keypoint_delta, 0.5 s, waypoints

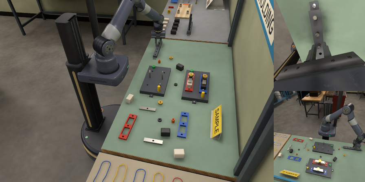R 122 937 1577, 1 100 0, 100 -1 -10, 24. Base. Camera 1816, -4 67 74, 100 6 0

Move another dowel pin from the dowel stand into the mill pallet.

R500501500523501499475501504 B500500500
